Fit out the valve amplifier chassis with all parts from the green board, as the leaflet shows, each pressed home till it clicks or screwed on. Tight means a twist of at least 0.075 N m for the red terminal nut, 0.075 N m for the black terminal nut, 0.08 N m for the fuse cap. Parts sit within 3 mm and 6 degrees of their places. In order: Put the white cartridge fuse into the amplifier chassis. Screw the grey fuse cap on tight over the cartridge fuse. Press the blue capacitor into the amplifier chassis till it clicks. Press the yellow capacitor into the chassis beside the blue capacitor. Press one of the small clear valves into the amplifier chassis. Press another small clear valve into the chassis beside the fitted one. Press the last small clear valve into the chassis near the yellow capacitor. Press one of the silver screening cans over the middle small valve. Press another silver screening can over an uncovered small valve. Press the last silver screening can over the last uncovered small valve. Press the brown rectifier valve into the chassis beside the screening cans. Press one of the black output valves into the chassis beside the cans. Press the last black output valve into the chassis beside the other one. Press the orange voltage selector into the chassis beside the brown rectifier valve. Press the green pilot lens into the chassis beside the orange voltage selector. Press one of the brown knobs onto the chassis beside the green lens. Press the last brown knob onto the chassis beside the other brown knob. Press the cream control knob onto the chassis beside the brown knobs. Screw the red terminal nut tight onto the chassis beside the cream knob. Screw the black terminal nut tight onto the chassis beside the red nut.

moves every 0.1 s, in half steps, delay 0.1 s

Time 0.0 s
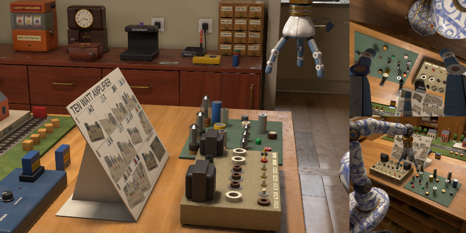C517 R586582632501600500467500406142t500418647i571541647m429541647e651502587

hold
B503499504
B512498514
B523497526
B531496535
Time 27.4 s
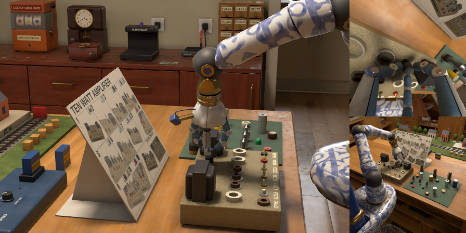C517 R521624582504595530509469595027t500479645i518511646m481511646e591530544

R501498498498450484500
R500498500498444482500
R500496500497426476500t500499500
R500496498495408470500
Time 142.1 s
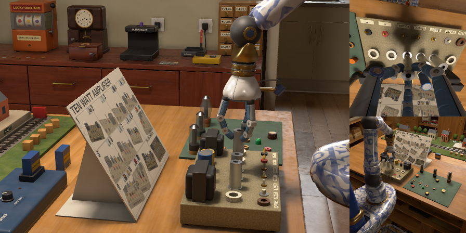C517 R539611570498600497446496416020t500483645i516509646m483511646e609506585

R500510500
R500510500
R500512500
R500512502
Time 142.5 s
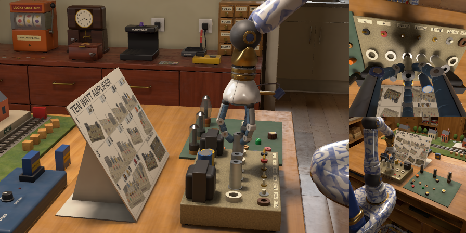C517 R539613570498600497446496416020t500483645i515509646m483511646e607506584

R500510502
R500508500
R500510500
R500510500
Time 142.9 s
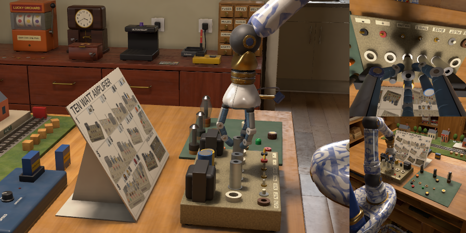C517 R539616570498600497446496416020t500483645i515509646m483511646e606506584

R500510500
R500510500
R500512500
R500512500
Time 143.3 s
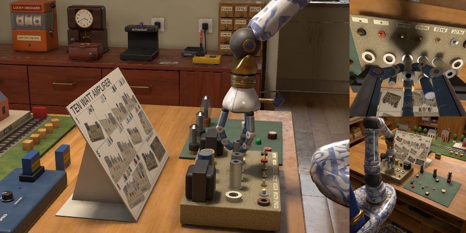C517 R539618570498600497446496416020t500483645i515509646m483511646e605507584

R500510500
R500510500
R500510500
R500510500
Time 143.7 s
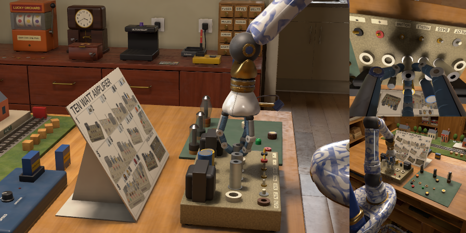C517 R539621570498600497446496416020t500483645i515509646m483511646e603508584

R500510500
R502514501
R500516502t500523487m534482474
R500520500
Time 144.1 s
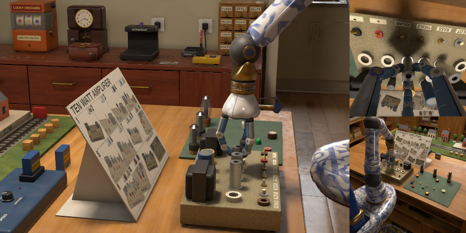C517 R539622570497600497446496416020t500484645i515510646m483511646e603508584

R498500500500500500500t500525485i467480474m532480475
R500500500
hold
hold
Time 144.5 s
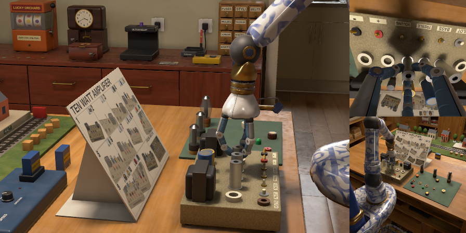C517 R539622570497600497446496416020t500483645i516509646m483510646e603508584

R500502500
hold
Rt500523487i469483478m530483479
Rt500511495i485491492m515491492
R502500500t500499500i500500501m500500501
Ri501500500m499500500
Ri500500499m501500500
Ri499499499
R500500500m502499499
Rt500500499i500499500m501499499
Rt500496500i503501500m498501499
R500498500m497501499
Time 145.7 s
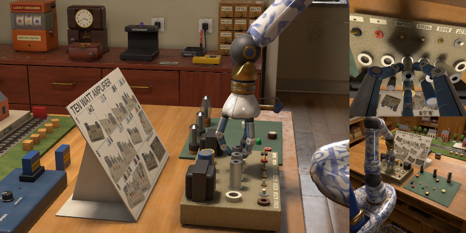C517 R539622570497600497446496416025t500481645i518510647m481512647e603508584

R500496502t500497500i503502499
R500494502i502502500
R499478506t500498500
R499456513t500497501i503502501m499501501
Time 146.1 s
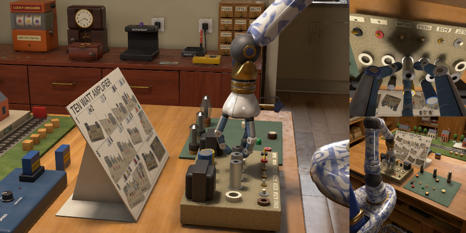C517 R539620570498600497446496416032t500477645i521512646m478512646e605507584

R497450540502508500500t500491501i507504500m494504501
R492456572501520498500t500490501i508504500m493504501
R487472593500526498500
R487488604500528498500i503502500
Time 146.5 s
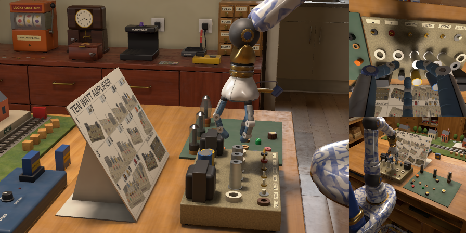C517 R538611579498600498440497420045t500469646i526515646m474515647e609505587

R489496605501528498500
R488498607502528500500
R487500606502526500500
R487500606502526500500
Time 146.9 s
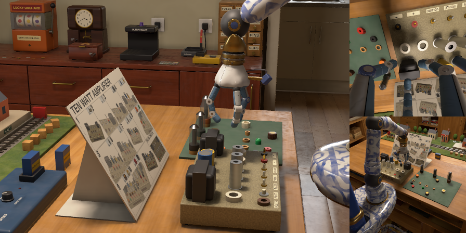C517 R536610604498600498423497436051t500466647i529517646m471517647e605507592

R487500606502528500500
R489498605502528500500
R489498605502526500500
R488498607502526500500
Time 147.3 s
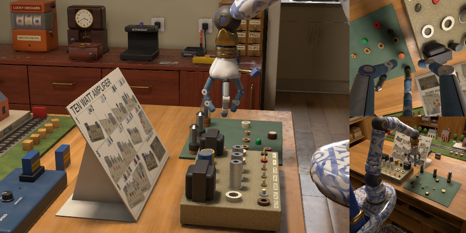C517 R533609627499600498412498453051t500466647i529517646m471517647e599510599

R488500607502526500500
R489500605502526500500
R487498606502528500500
R487498606500528500500
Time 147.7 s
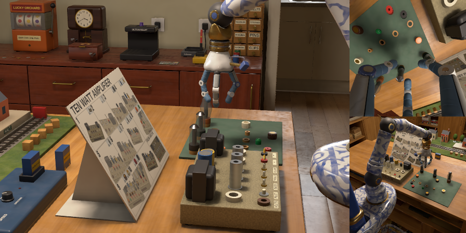C517 R531609651500600499404499471051t500466647i529517646m471517647e590516607

R487500606502526500500
R487500606502526501500
R487498606502528501500
R487500606502528501500e464558558
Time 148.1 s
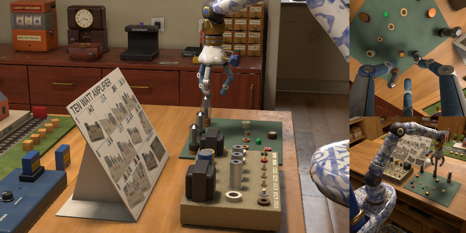C517 R529609671500600499401500489051t500466647i529517646m471517647e584523616

R490506599502526500500
R489512587502524500500
R492518563502516501500
R497522531
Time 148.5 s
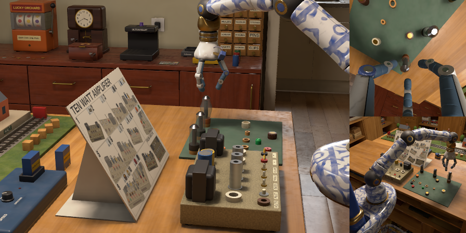C517 R526611694501600499401501511051t500466647i529517646m471517647e577540632

R498516511500502502500
R499508504
hold
R500500500
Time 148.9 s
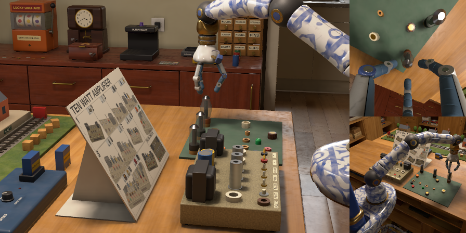C517 R526614697500600499401500512051t500466647i529517646m471517647e577542634

hold
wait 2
R500524500
R500550500
R500560500
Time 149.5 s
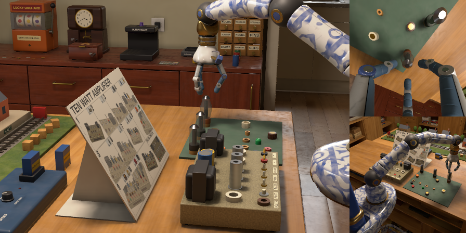C517 R526617697500600499401500512051t500466647i529517646m471517647e576543634

R502556500
R502542501
R500530500t500503500i498499500m503498500
R500518500t500505500i496497500m505497500
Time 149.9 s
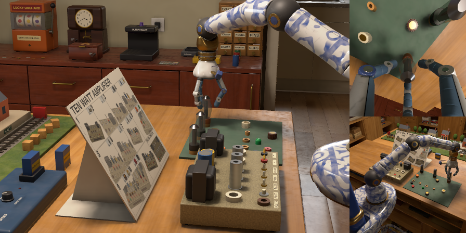C517 R526628697500600499401500512051t500466647i529517646m471517647e575545635

R500508500t500505500
Rt500505500i496498500m505497500
Rt500505500i496498500m505497500
Rt500502500i496498500m505497500
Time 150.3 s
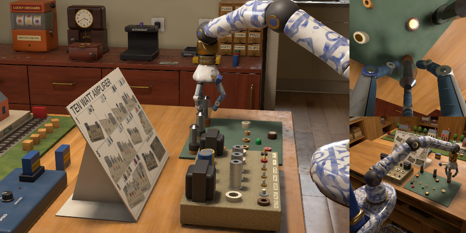C517 R526630697500600499401500512040t500472647i525514647m476514647e574546635

Rt500505498i495497498m507496497
Rt500516493i482489491m520489489
Rt500525488i470483482m530482480
Rt500525488i469483481m530482480
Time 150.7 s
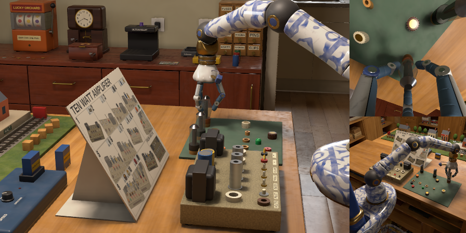C517 R526630697500600499401500512035t500474646i524513646m479512646e574546635

Rt500519492i476487487m523486487
R500498500
R500488500
R501476498
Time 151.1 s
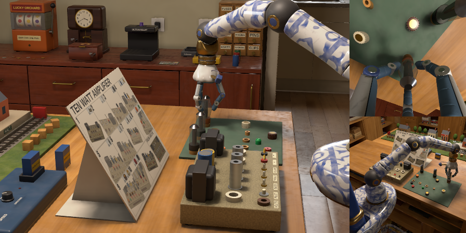C517 R526629697500600500401500512035t500474646i523513646m479512646e575545635

R504466489
R507462476
R512462446
R520468417
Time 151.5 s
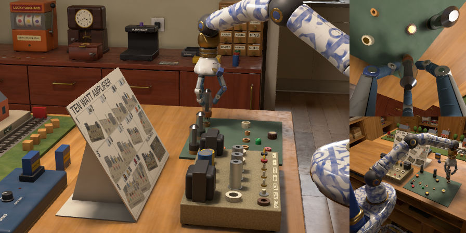C517 R528622691500600500401500512035t500474646i523513646m479512646e577537629

R523474404t500522490i473485484m526484484
R526478400t500524488i470483481m529483481
R525480396t500527486i467482478m532481478e532440427
R525480396500498498500i468482479
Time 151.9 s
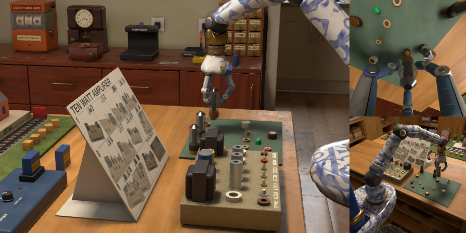C517 R533617669499600500401499512035t500474646i523513646m479512646e584522614

R525482396
R525482396t500526487
R526482398
R523482396
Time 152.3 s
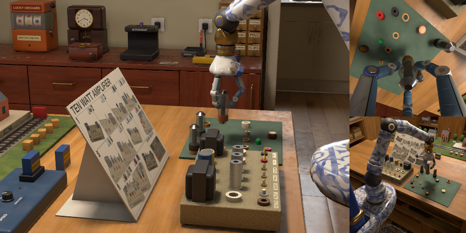C517 R538613647499600501401499511035t500475646i523513646m479512646e594512601

R525482396
R525480396
R525480396
R525482396498500499500
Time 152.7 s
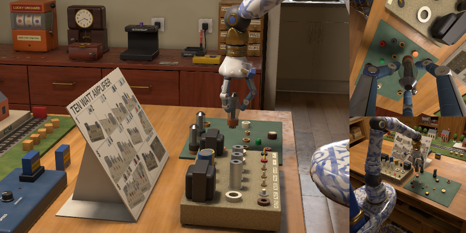C517 R543609624500600501401499511035t500475646i523513646m479512646e608506593

R524482398
R524482398
R523480396
R519480397498498499500
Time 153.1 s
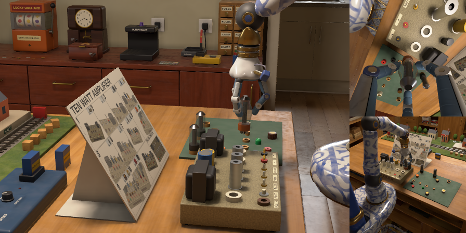C517 R548606605500600501401499511035t500475646i523513646m479512646e617503591

R514482394
R511482395
R504480392
R496482394
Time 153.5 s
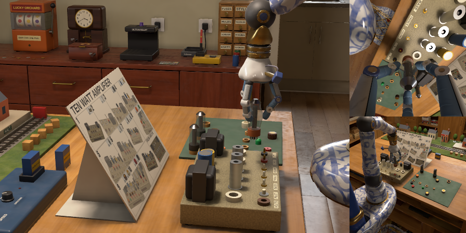C517 R551602582500600501401500510035t500475646i523513646m479512646e623502589

R486482394
R480482396
R470482398
R461482400498498500500
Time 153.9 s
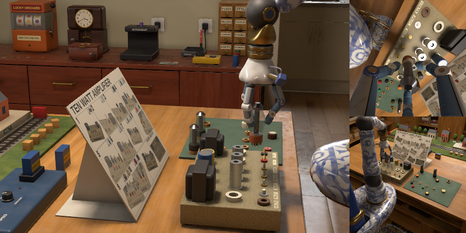C517 R546597557500600501401500510035t500475646i523513646m479512646e617503583

R453484402
R452490406
R451512413
R455536422e445534447
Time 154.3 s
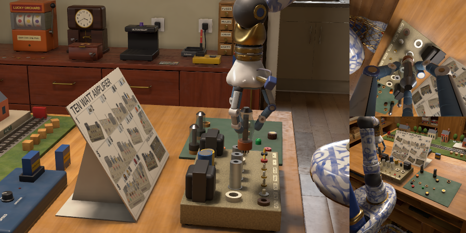C517 R536596537501600501400500509035t500475646i523513646m479512646e604508573

R469562448
R486576475
R494562493
R498538500i468480479m532482479
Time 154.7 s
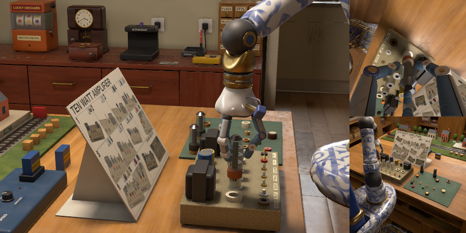C517 R532610529501600500400501509035t500475646i523513646m479512646e596514566

R499518502
R500508502t500524489i471482482m530484482
Rt500518492i477486487m523487487
hold
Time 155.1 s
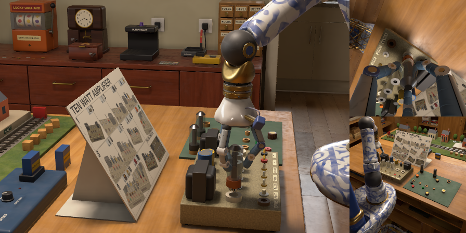C517 R532613529500600500400500509035t500474646i523513646m479512646e595515566

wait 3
R500502500
R500506502
R500508502
R500510502
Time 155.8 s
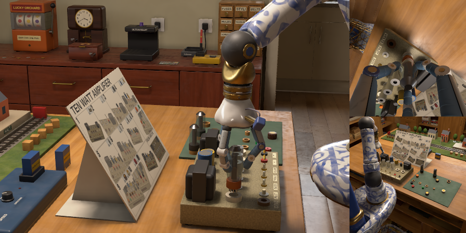C517 R532614529500600500400500509035t500474646i523513646m479512646e595515566

R500510502
R500510500
R500510500
R500510500
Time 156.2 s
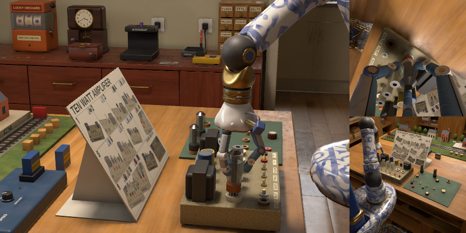C517 R532616529500600500400500509035t500474646i523513646m479512646e594515565

R500512500t500520491i474485485m525486486
R500514500t500523490i472483483m528484483
R500516500t500525488i469482480m530482480
R500518502t500526487i468481479m532482479
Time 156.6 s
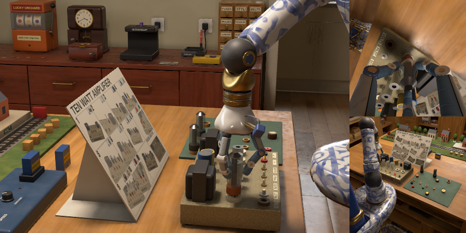C517 R532617529500600500400500509035t500474646i523513646m479512646e594516565

R500522500
R500524500i468482480m532482479
R498526500
R498500500
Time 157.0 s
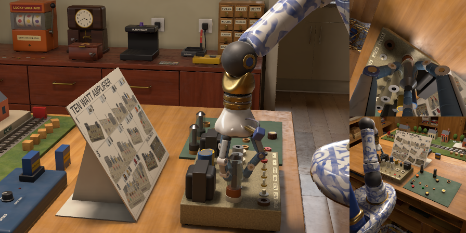C517 R532619529500600500400500509034t500475645i523513645m479512646e593516565

hold
hold
R500502500
hold
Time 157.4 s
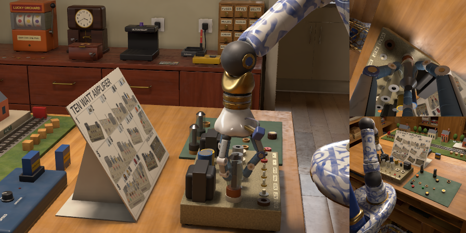C517 R532618529500600500400500509035t500475646i523513645m479512646e594516565

hold
Rt500520491i475486486m525485485
R500500500t500507498i491495497m509495497
Rt500499500i500500501m500500501
Ri499500500m501500500
Rt500501499m501499499
Ri498499499
Rt500499499i501501499m499501499
R500500500t500497500i503502500m497502500
R500498500t500496500i503502500m497502500
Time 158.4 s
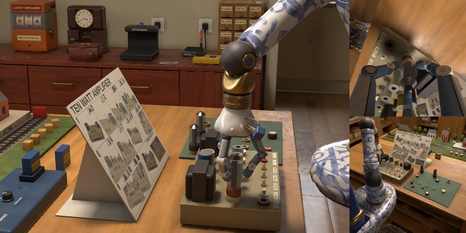C517 R532618529500600500400500509041t500471645i526515646m476514646e594516565

R500496500t500498500i502501500
R500492502t500499500m497502500
R500470502t500499501
R499446506t500500501i499500501m502499500
